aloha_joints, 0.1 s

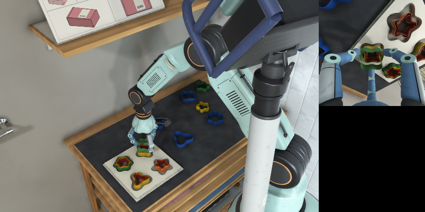R joints -13 34 103 -2 39 -89, 484 117 929, 0 0 -100, -24 97 0, 61, tips 0 -39 146, 33 19 147, -34 19 146. Torso joints 312. Base. Camera -254 628 1823, 62 -49 -62, -64 -77 -3
[-0.235, 0.597, 1.790, -0.033, 0.674, -1.556, 0.43, 0.000, -0.039, 0.146, 0.033, 0.019, 0.147, -0.034, 0.019, 0.146, 0.312, 0.000, 0.000, 0.000]

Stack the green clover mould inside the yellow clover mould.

[-0.236, 0.602, 1.789, -0.033, 0.670, -1.554, 0.33, 0.000, -0.036, 0.146, 0.029, 0.016, 0.146, -0.029, 0.017, 0.145, 0.312, 0.000, 0.000, 0.000]
